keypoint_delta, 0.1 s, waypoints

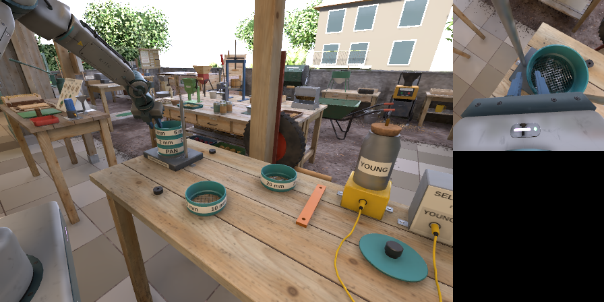R -302 252 855, 1 81 59, 100 0 -1, 26. Base. Camera 408, 0 40 92, 100 1 0

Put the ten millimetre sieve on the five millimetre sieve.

R501481485500501499500501499
